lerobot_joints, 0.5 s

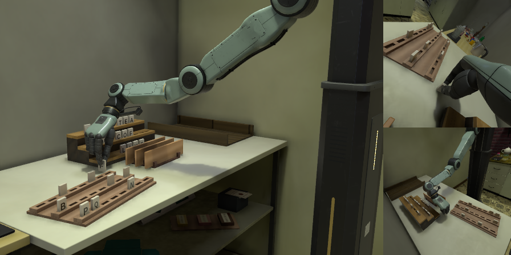R joints -7 46 38 40 -86 -95, 688 211 49, -1 6 -100, -15 99 6, 0, tips 19 45 149, 22 68 151, 8 54 78, -14 51 70. Torso joints 647. Base. Camera -456 1198 477, 59 -78 -20, -80 -60 1
{"j1.pos": -7.0, "j2.pos": 45.8, "j3.pos": 37.8, "j4.pos": 40.4, "j5.pos": -86.3, "j6.pos": -95.3, "grip.pos": 0, "thumb_x.pos": 19.5, "thumb_y.pos": 45.5, "thumb_z.pos": 149.3, "index_x.pos": 21.6, "index_y.pos": 67.7, "index_z.pos": 150.8, "middle_x.pos": 8.3, "middle_y.pos": 53.7, "middle_z.pos": 77.6, "ring_x.pos": -14.0, "ring_y.pos": 51.0, "ring_z.pos": 69.7, "t1.pos": 646.9, "forward.pos": 0.0, "left.pos": 0.0, "turn_left.pos": 0.0}

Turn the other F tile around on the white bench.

{"j1.pos": -6.3, "j2.pos": 47.1, "j3.pos": 33.8, "j4.pos": 42.1, "j5.pos": -85.1, "j6.pos": -97.5, "grip.pos": 0, "thumb_x.pos": 19.5, "thumb_y.pos": 46.0, "thumb_z.pos": 148.8, "index_x.pos": 21.6, "index_y.pos": 67.2, "index_z.pos": 150.3, "middle_x.pos": 8.3, "middle_y.pos": 53.1, "middle_z.pos": 78.2, "ring_x.pos": -13.9, "ring_y.pos": 50.2, "ring_z.pos": 70.1, "t1.pos": 646.9, "forward.pos": 0.0, "left.pos": 0.0, "turn_left.pos": 0.0}
